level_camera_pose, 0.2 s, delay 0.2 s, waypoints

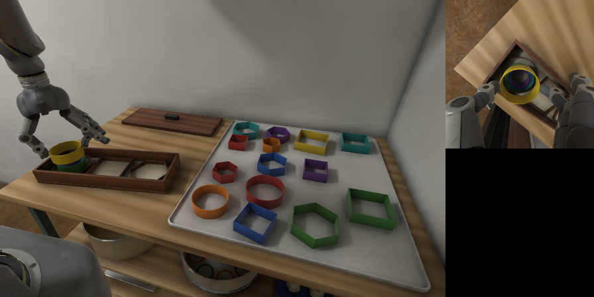R -457 366 607, 2 100 1, 87 -3 49, 80, tips 0 -53 176, 30 103 172, 0 50 178, -30 106 171. Base. Camera 458, -1 53 85, 100 2 0
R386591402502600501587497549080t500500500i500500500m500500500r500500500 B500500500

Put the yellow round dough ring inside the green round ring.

R386594402502600501588498548066t500504500m500493500r500506496
